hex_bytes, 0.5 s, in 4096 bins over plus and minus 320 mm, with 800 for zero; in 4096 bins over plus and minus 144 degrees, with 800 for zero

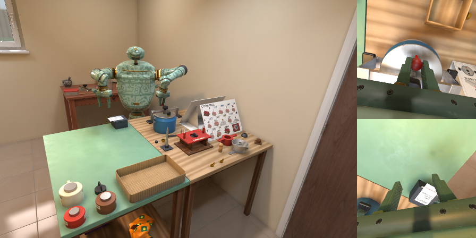R -517 530 1423, 0 100 0, -98 0 19, 62. L -109 567 1645, -10 98 14, 82 0 57, 21. Base. Camera 782, 3 39 92, 100 -6 0

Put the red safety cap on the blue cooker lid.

8008008008008008006F67C980C920800800800FFF800800800
